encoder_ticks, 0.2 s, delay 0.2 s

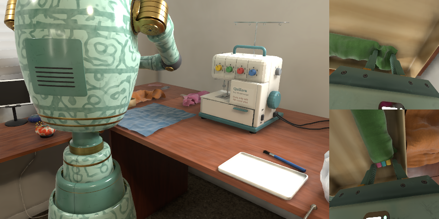R joints 62 11 -84 87 88 -106 53, 427 0 21, 2 0 -100, 82 -57 2, 47. L joints 72 25 -86 71 97 -91 40, 540 164 20, -1 0 -100, 57 82 0, 36. Torso joints 317. Base. Camera -861 -448 416, 94 16 -31, 17 -98 0
2759,2171,1098,3043,3044,844,2655,47,2863,2337,1075,2860,3150,1010,2503,36,317,0,0,2048

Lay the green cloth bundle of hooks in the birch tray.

2719,2252,1115,3158,2948,922,2638,47,2849,2348,1124,2805,3241,1016,2405,36,317,0,0,2048
